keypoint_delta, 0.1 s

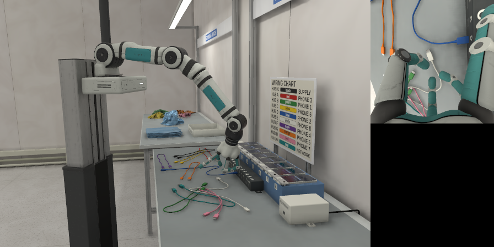R 167 454 1441, -21 92 33, 49 39 -78, 31, tips 0 -23 132, 113 -37 129, 13 19 133, -14 19 133, -110 -35 132. Base. Camera 1366, 0 16 99, 100 3 0

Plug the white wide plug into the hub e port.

R494507503506502497501498503t500500500i501500500m500501500r500501500l497499496 B500500500
